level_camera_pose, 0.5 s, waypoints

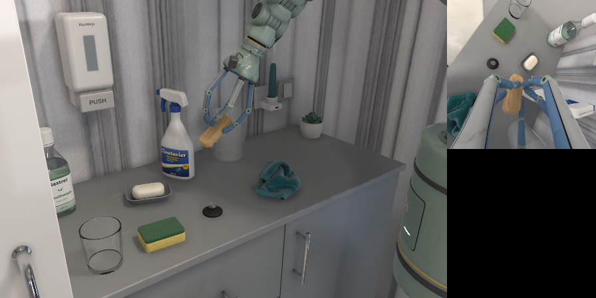R -30 314 936, -49 87 -7, -22 -5 97, 29, tips 0 -11 191, 11 -3 192, 7 9 192, -23 32 194, -39 -13 194. Camera 535, 0 39 92, 100 0 0
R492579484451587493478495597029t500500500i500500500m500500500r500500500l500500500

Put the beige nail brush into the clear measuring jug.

R507571512460591505477485596014t500501500i501500500r506490498l512504498
